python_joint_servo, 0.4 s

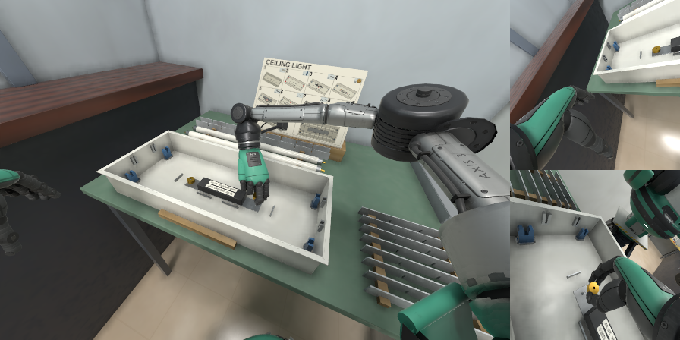R joints 110 32 -112 79 129 -102 -133, 466 -163 61, -1 -1 -100, -100 7 1, 17, tips 16 32 124, 24 63 125, 6 65 125, -10 43 56, -22 42 51. L joints 29 45 3 132 45 -104 27, 461 285 142, 0 0 -100, -100 0 0, 96, tips 15 12 123, 21 -106 124, 4 -106 125, -13 -107 122, -28 -104 102. Torso joints 201. Base. Head -19 31. Camera 164 -29 436, 71 -28 -65, -32 -95 6
right.servo_j([1.928, 0.556, -1.958, 1.371, 2.255, -1.781, -2.325])
right.gripper.move(0.017)
right.move_thumb(0.016, 0.032, 0.124)
right.move_index(0.024, 0.063, 0.125)
right.move_middle(0.006, 0.065, 0.125)
right.move_ring(-0.010, 0.043, 0.056)
right.move_little(-0.022, 0.042, 0.051)
left.servo_j([0.507, 0.787, 0.056, 2.303, 0.789, -1.818, 0.476])
left.gripper.move(0.096)
left.move_thumb(0.015, 0.012, 0.123)
left.move_index(0.021, -0.106, 0.124)
left.move_middle(0.004, -0.106, 0.125)
left.move_ring(-0.013, -0.107, 0.122)
left.move_little(-0.028, -0.104, 0.102)
torso.move(0.201)
base.move(0.000, 0.000, 0.000)
head.move(-0.332, 0.542)

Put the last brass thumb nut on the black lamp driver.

right.servo_j([1.906, 0.557, -1.959, 1.368, 2.239, -1.764, -2.331])
right.gripper.move(0.002)
right.move_thumb(0.017, 0.046, 0.119)
right.move_index(0.022, 0.056, 0.123)
right.move_middle(0.006, 0.057, 0.122)
right.move_ring(-0.011, 0.043, 0.055)
right.move_little(-0.021, 0.042, 0.052)
left.servo_j([0.506, 0.786, 0.056, 2.303, 0.789, -1.818, 0.476])
